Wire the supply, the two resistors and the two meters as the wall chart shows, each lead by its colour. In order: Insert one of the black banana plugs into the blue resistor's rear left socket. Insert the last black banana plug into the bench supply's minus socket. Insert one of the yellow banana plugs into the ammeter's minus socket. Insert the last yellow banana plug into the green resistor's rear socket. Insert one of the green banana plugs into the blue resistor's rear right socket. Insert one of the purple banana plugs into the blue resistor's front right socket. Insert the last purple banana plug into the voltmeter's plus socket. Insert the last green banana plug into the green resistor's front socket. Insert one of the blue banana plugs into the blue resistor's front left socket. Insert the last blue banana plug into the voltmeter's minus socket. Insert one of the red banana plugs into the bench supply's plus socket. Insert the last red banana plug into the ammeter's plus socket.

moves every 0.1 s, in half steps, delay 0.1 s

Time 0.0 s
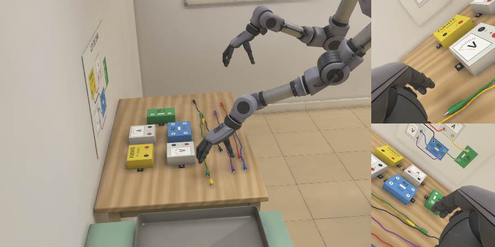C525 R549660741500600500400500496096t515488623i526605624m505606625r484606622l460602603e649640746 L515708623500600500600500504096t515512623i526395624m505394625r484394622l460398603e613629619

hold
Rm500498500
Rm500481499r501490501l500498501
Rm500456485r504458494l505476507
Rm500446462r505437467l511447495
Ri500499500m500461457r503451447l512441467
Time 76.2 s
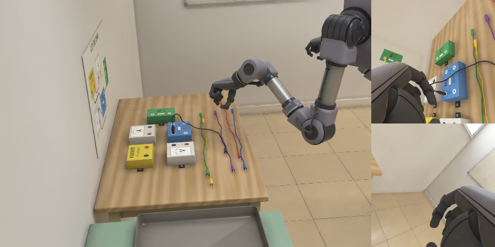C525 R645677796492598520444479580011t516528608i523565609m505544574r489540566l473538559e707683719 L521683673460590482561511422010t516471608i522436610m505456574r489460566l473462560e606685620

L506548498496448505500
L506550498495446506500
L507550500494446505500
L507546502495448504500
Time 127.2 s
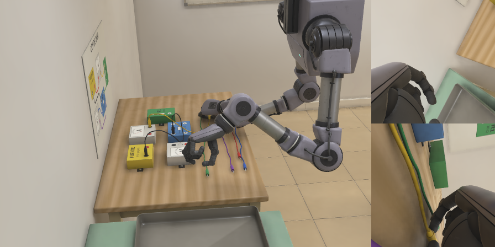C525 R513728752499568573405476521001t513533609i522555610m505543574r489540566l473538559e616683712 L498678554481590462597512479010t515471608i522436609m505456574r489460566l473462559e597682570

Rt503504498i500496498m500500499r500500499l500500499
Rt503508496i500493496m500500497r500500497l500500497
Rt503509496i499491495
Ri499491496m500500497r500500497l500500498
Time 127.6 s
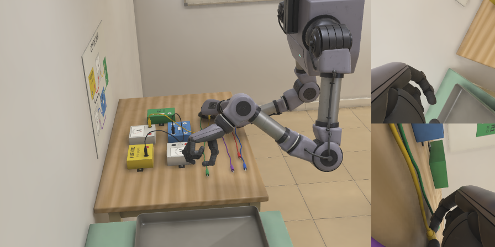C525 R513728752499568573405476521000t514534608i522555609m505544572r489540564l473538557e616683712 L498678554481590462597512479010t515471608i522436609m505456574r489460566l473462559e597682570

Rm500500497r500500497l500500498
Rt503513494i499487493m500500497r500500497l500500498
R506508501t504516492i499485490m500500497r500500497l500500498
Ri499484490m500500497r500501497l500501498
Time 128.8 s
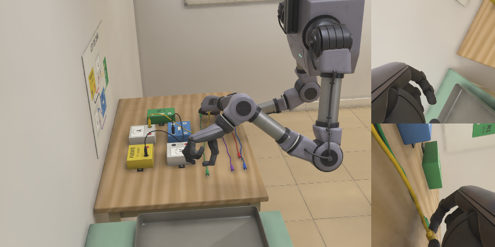C525 R513723752499568573405476521000t513535609i522554610m505545563r488542556l472540551e617683711 L498678554481590462597512479010t515471608i522436609m505456574r489460566l473462559e596682569

R494490499
R499498498t503509496
hold
hold
hold
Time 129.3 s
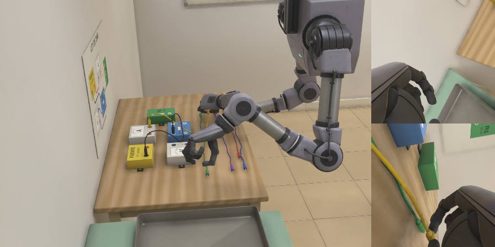C525 R512721752499568573405476522000t513534609i521554610m505545563r488544555l472540551e616683711 L498678554481590462597512479010t515471608i522436609m505456574r489460566l473462559e596682569

R488486501498500501500
R474472502491500502500
R455468507478504504500
R440472514465506507500
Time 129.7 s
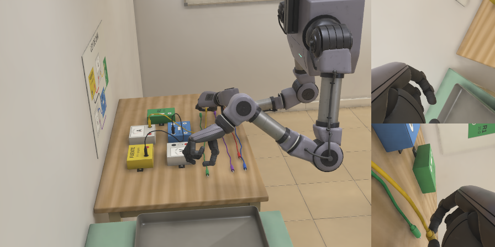C525 R509718752499572570406476523000t513534609i521554610m505545563r488544555l472540551e614684711 L498678554481590462597512479010t515471608i522436609m505456574r489460566l473462559e596682570

R428472515455506510500t503510496
R421472515450508511500t503511495i499489493
R418472515449508512500t504513494i499488492
R420474514449508512500t504515493i499486491
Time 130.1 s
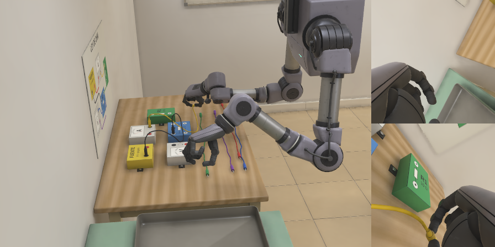C525 R493713755496590543409479536000t513534609i521554610m505545563r488544555l472540551e600684719 L498678554481590462597512479010t515471608i522436609m505456574r489460566l473462559e597682569

R423474514447508510500t504516492i499485490
R421474515447508510500t505518490i499484488
R420474514449506512500
R420476514449506512500
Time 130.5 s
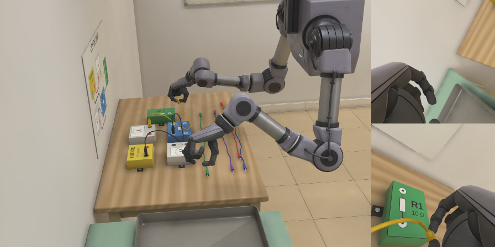C525 R476708756490599506413488547000t513535609i522554610m505545563r488544555l472540551e584680733 L498678554480590462597512479010t515471608i522436609m505456574r489460566l473462559e597682569

R421476515449508512500
R421474515449508512500
R420476514449508512500
R425480510449508512500
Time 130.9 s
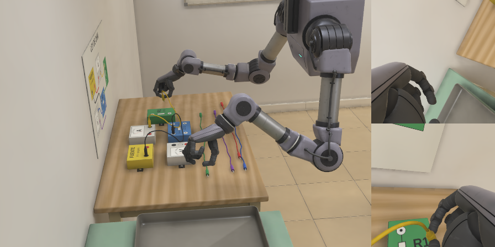C525 R458702758482593470416501554000t513535609i522554610m505545563r488544555l472540551e570671743 L498678554481590462597512479010t515471608i522436609m505456574r489460566l473462559e597682569

R447504500450508511500
R471530489453508511500
R498544481462508509500
R514540482475504507500
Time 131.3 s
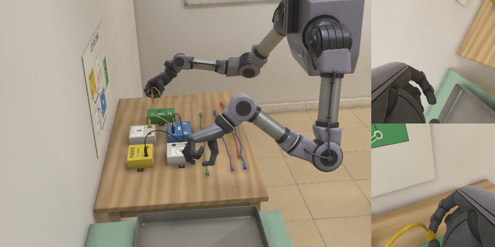C525 R448704756473576441418514556000t513535609i522554610m505545563r488544555l472540551e560665746 L498678554481590462597512479010t515471608i522436609m505456574r489460566l473462559e597682570

R514526489487502503500t505516492i499485490
Rt504511495i499489494
Rt504508496i500491495
hold
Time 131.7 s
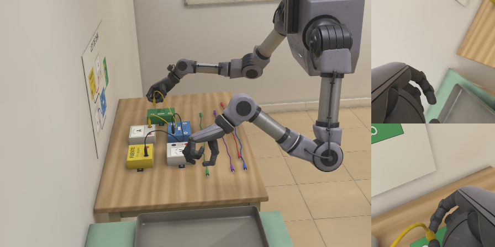C525 R450707754470570435419517555000t513535609i521554611m505545563r488544555l472540551e563666747 L498678554481590462597512479010t515471608i522436609m505456574r489460566l473462559e596682570

hold
Rt503509496
hold
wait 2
R493504485497502500500
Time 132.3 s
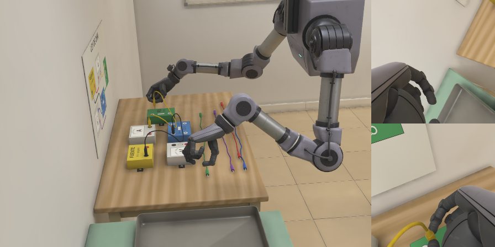C525 R450708754471570435419517555000t514534609i521554610m505545563r488544555l472540551e563666746 L498678554481590462597512479010t515471608i522436609m505456574r489460566l473462559e596682570

R486506473496504501500
R486510473494504502500
R492514483496504501500
R497516492
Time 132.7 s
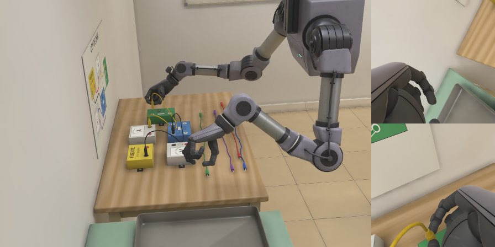C525 R448709750469568434420519557000t514534609i521554611m505545563r488544555l472540551e562668743 L498678554481590462597512479010t515471608i522436609m505456574r489460566l473462559e596682570

R499516498498502501500
R500516500
R500514500
R500508500
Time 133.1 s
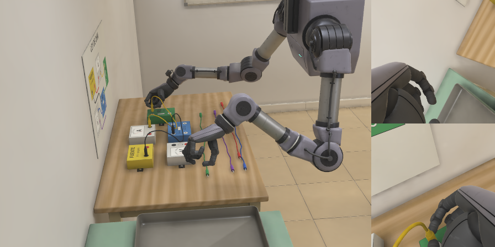C525 R448712749467567433420519558000t514534609i521554610m505545563r488544555l472540551e561668742 L498678554481590462597512479010t515471608i522436609m505456574r489460566l473462559e596682570

hold
hold
hold
hold
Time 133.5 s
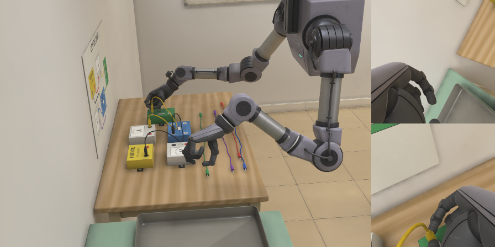C525 R448713749467567433420519558000t514534609i521554611m505545563r488544555l472540551e561668741 L498678554481590462597512479010t515471608i522436609m505456574r489460566l473462559e596682570

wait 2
R502508499
R503512498t502508496i499493495
R505514496
R503512498t502509496i499491495
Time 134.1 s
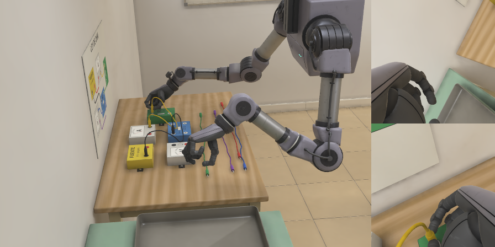C525 R448714749467567433420519558000t514534609i521554610m505545563r488544555l472540551e561668741 L498678554481590462597512479010t515471608i522436609m505456574r489460566l473462559e596682570

R503512498i499490494
R503512498t502507497i499492495
R503506500t501503499i500497499
R501500502t500499500i500501500
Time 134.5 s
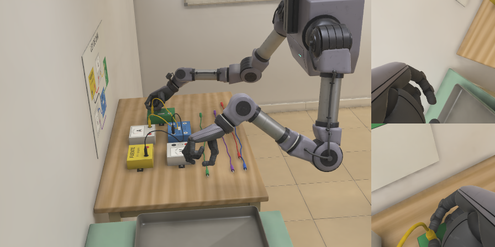C525 R448715748467567433420519558000t514535608i522555610m505545563r488544555l472540551e561669741 L498678554481590462597512479010t515471608i522436609m505456574r489460566l473462559e597682570

hold
R500500500502500499500
R500494500509494498500
R499488498515486496500t500498500i500502500
